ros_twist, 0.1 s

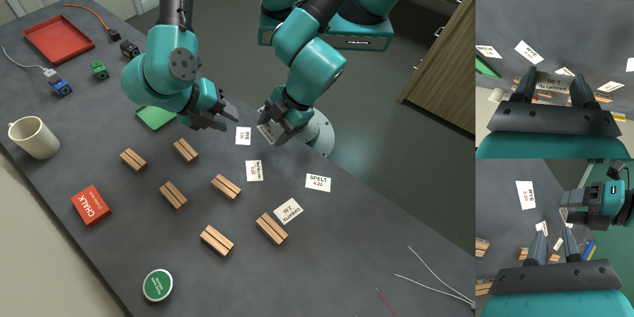R 681 -294 936, -19 68 -70, -18 68 71, 28. L 656 -183 877, 10 -36 -93, 76 63 -16, 59. Camera 1085 -234 1412, -53 -5 -84, -9 100 0

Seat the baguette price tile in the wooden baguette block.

right_twist: {linear: {x: 0.000, y: 0.000, z: 0.000}, angular: {x: 0.00, y: 0.00, z: 0.00}}
right_gripper: {position: 0.028}
left_twist: {linear: {x: 0.030, y: -0.124, z: 0.064}, angular: {x: -0.62, y: -0.61, z: -0.72}}
left_gripper: {position: 0.057}
